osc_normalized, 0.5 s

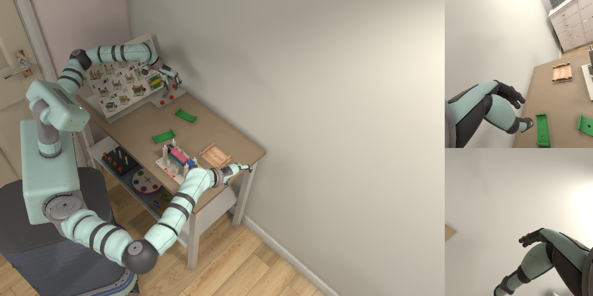R 648 -238 313, 47 7 -88, 87 13 48, 81, tips 13 -10 103, 18 89 104, 3 90 105. L 570 353 239, 5 -13 -99, -94 32 -9, 28, tips 13 -19 105, 20 -60 106, 5 -59 105. Base. Camera 260 -856 1363, 28 56 -78, 93 -35 9

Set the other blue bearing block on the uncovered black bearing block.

[0.000, 0.003, 0.001, 0.000, 0.000, 0.000, -1.00, 0.000, 0.000, 0.000, 0.000, 0.000, 0.000, 0.000, 0.000, 0.000, 0.000, 0.000, 0.000, 0.000, 0.000, 0.000, 0.28, 0.000, 0.000, 0.000, 0.000, 0.000, 0.000, 0.000, 0.000, 0.000, 0.127, 0.081, 0.452]
